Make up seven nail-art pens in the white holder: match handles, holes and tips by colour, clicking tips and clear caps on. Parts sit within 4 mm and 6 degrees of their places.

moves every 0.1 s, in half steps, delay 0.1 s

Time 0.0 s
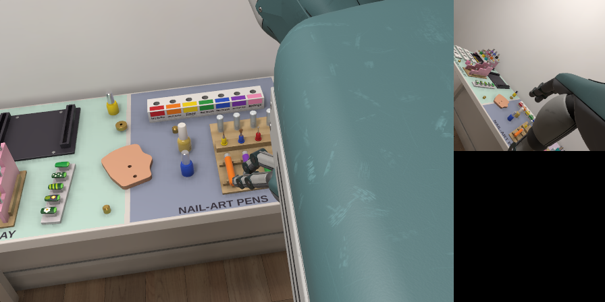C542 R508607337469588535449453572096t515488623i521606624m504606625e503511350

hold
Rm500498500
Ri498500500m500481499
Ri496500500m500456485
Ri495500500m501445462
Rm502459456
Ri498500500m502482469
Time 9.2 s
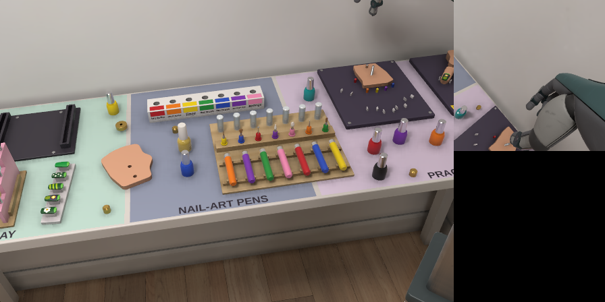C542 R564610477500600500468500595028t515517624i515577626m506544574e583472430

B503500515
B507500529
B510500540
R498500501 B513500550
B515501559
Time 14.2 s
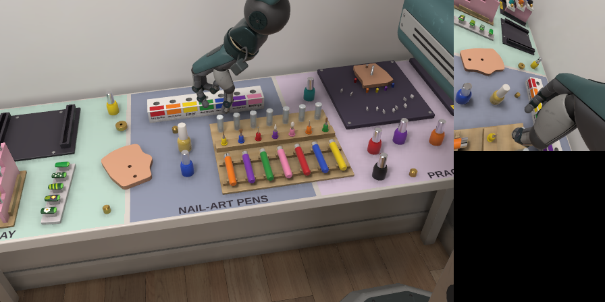C542 R487643439503600491416507553015t515526624i515567626m506544574e533504420

R530500494467546484500t500502500i500498500m500500499
R533502492466548482500t501510497i502487496m500500499
R535504491468550481500t502522491i504477490m500500497
R535506491471552479500t500502499i500498499m500500501
R538508491473552477500t499491503i497513504
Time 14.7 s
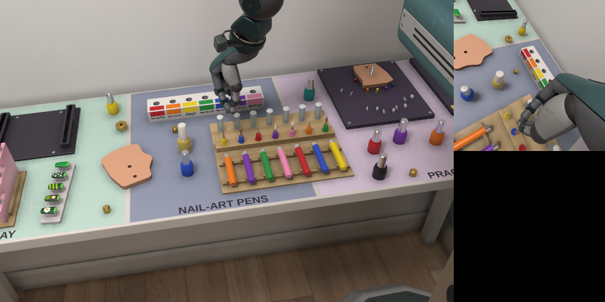C542 R495643436507591459449538577000t516540621i519550621m506544572e535501422

R539510490477552477500
R540510488479552476500
R540510488479552473500
R540512488483552471500
R540512485485552471500
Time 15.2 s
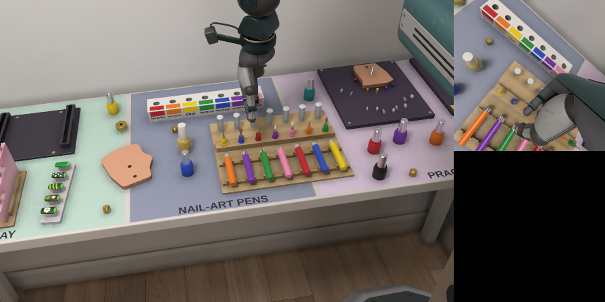C542 R505645432502579439500561579008t515531624i515563625m506544575e536503424

R540510485489552469500
R540510485490552468500
R539512483493550464500
R538512481494550463500
R538514481498548461500
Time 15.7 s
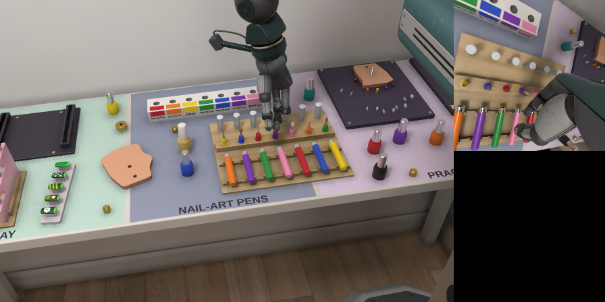C542 R516648428494574434553559561008t515530624i515563625m506544575e535507426

R537512483502546460500
R537514480504546459500
R534514482507544457500
R531514482509540456500
R526514485509536456500
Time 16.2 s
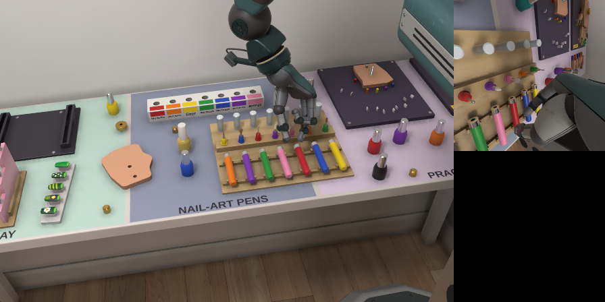C542 R526651423495579439590529531008t515530624i515563625m506544575e532516427

R518516490510526464500
R508516494508516476500
R503512498504508488500
hold
hold
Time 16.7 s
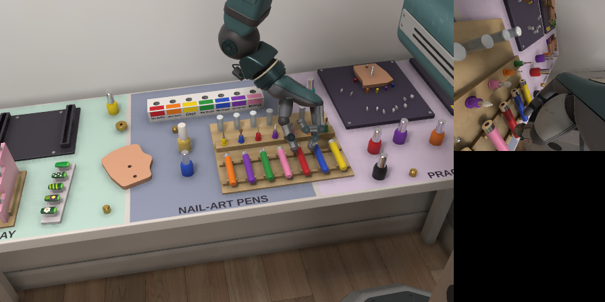C542 R529655421504583444599505515008t515530624i515563625m506544575e530526426

hold
R499506498499500498500
R496514498499500496500
R496522498499500496500
R498526497499500496500
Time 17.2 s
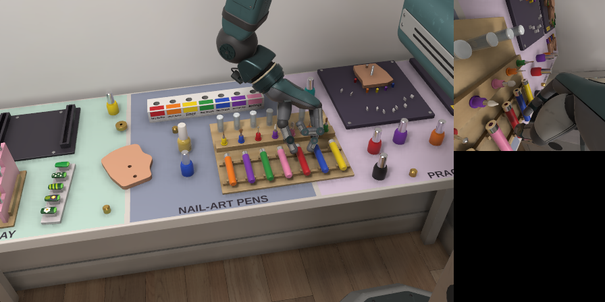C542 R529657421506583444599503515008t515530624i515563625m506544575e529528426

R499524498
R498518501
R500510500
hold
hold
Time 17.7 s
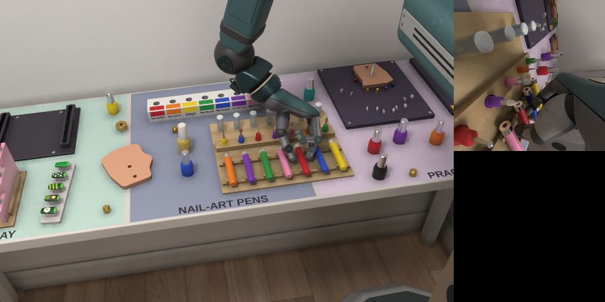C542 R529662421507582444599502515008t515530624i515563625m506544575e529535425

hold
Rt500505500i501495500
hold
Rt500505500i501494500
Rt500501500i500498500
Rt501506498i501493497m500500498
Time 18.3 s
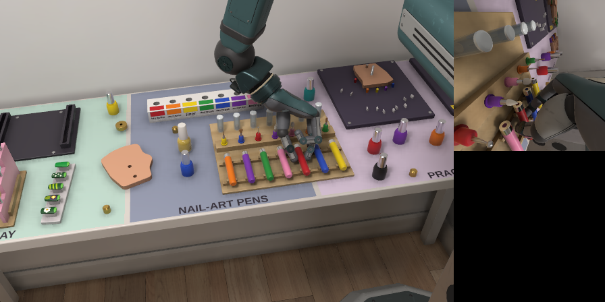C542 R529662421507582444599502515003t515533625i516560626m506544575e529535425

Rt501512496i502487495m500500497
R500498500501500502500t501516494i502485494m500500497
R498484501502498506500m500500497
R493470504502496513500m500500497
R477462516505490528500m500500497
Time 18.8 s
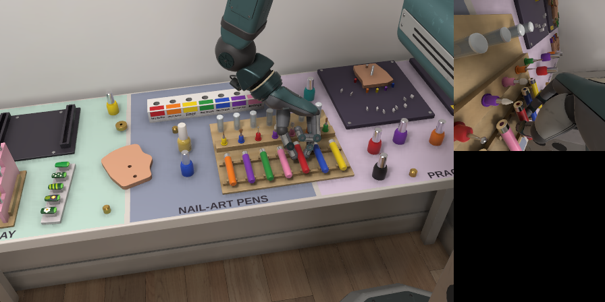C542 R528660421505583444599505516001t515535624i516558625m506544571e529532425

R459460528507484546500t502515495m500500497
R443460536510478554500
R431462541515476555500m500500497
R425464546518474555500
R423466547521472553500m500500497
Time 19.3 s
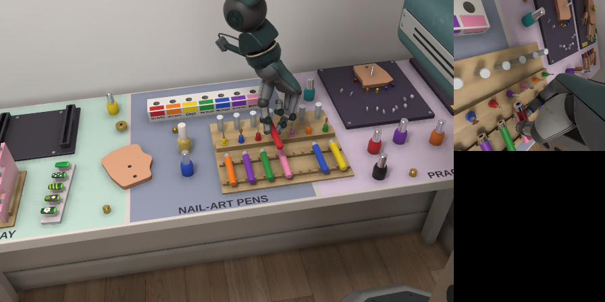C542 R513650430477584451583543535002t515535624i516558625m507544567e533512425

R423468547522472550500
R422470548525472548500m500501497
R420472549528470549500
R420474549531470546500
R420478549535472544500
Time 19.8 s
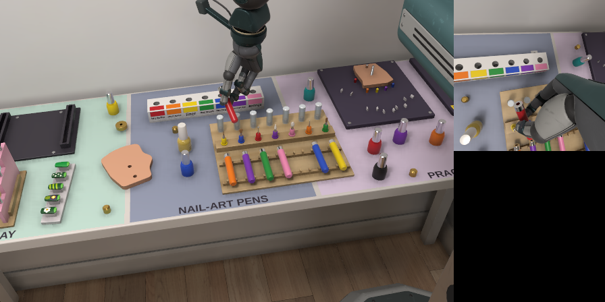C542 R491641443453578459545561565002t515535624i516558625m507545563e536503425

R419482548536472543500
R419486548541472542500
R422490545542474541500
R425498546544476540500
R426506545545478537500
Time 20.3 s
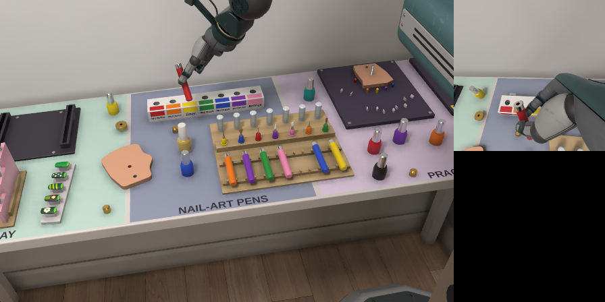C542 R469636456434569470503542591002t515535624i516558625m507545563e535507426

R431518541546480536500
R441532535547484534500
R462544523537488526500
R482548512524494518500
R496532505511498509500
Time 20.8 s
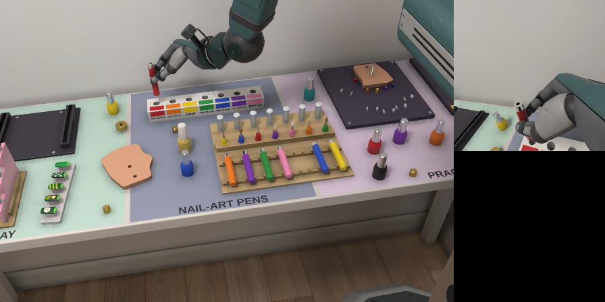C542 R453642465420558483482504598002t515535624i516558625m507545563e531530429

R501514502
R503504501501500502500
hold
hold
R499506498502500499500
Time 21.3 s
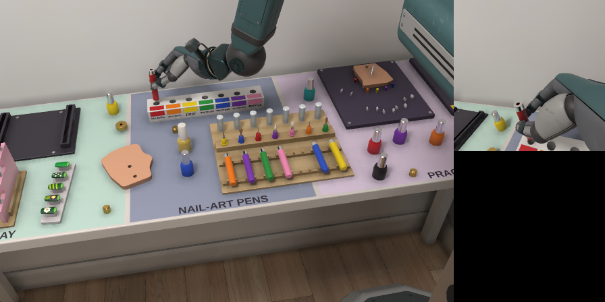C542 R453645465418556484481500598002t515535624i516558625m507545563e531537429

R498514497502498499500
R499518498
R502518499
hold
R500502500
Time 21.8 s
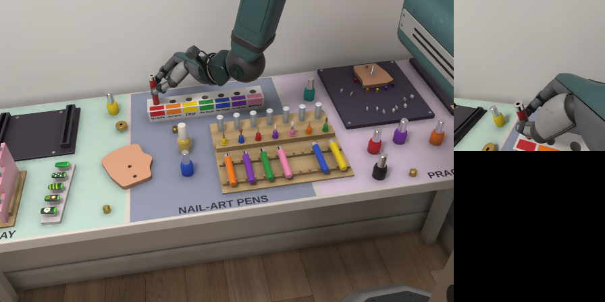C542 R453649465419556484480499598002t515535624i516558625m507545563e531540428

R500500500
hold
R500502500
R500510500
R500518500
R501522502
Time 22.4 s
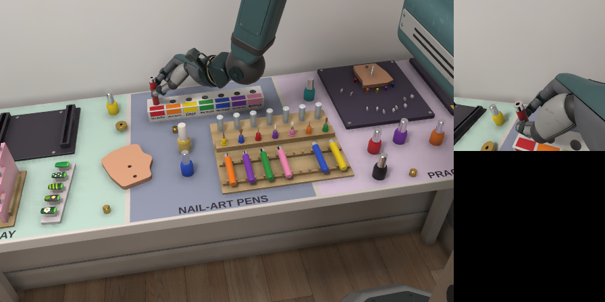C542 R453651465419556484480499598002t515535624i516558625m507545563e531542428

R501520502
R503514501
hold
hold
Rt501511496i502489496
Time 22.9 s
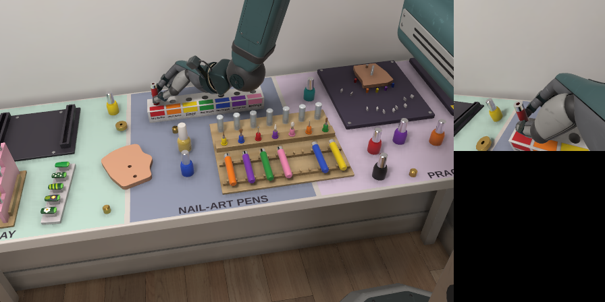C542 R453654465419556484480499598002t515535624i516558625m507545563e531546428

Rt500504499i500496499
Rt500499500i500501500
Rt500497500i500503500
R500500500
hold
R503496501i499501500m500500501
R516484502496502498500i499502500m500499505
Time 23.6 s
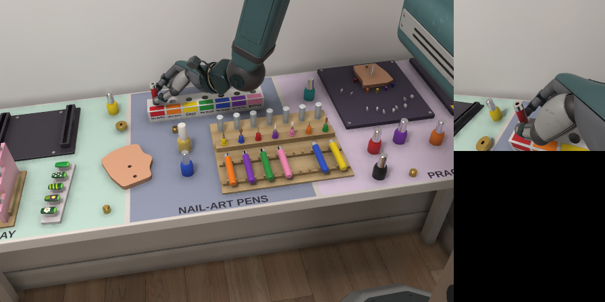C542 R453654465419556484480499598007t515531624i516561625m507545563e531546428

R527470501489506495500m500499504
R538462491472512487500m500499507
R545462477457516479500t500499500
R544468465450520473500m500501504
R543476456448522470500m500500502
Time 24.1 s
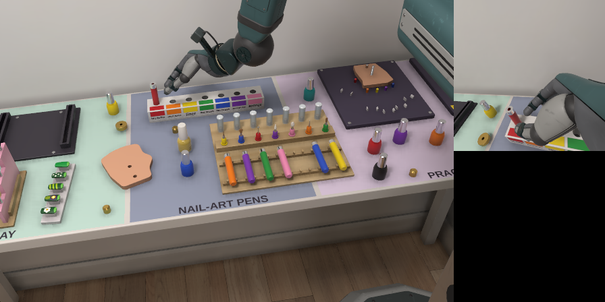C542 R462646462424561479491523597007t515531624i515563625m507544570e531530429

R540482452449524467500m499500502
R537486448452526465500m499500502
R536490447455528463500m500500502
R537492444459530460500m500500502
R534494443462530458500
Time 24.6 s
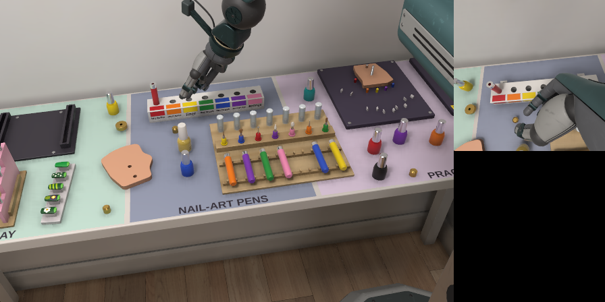C542 R473643449437570467526559576008t515531624i515563625m506544573e533511425

R533498442464530454500
R532500440469530451500
R530502441473530449500
R529506439479530447500
R527510440484530444500
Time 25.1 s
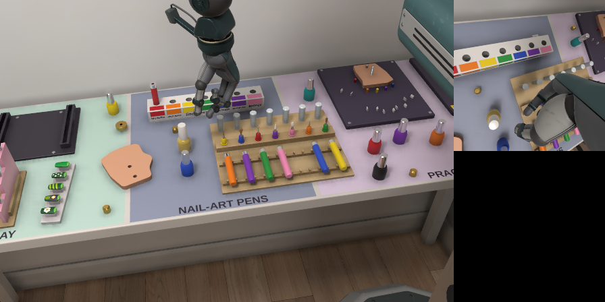C542 R483643433459582461569556545008t515531624i515563625m506544574e530508418

R526514442488528443500
R524518446494526441500
R521528449499524441500
R520534458502520446500
R514540471504514456500
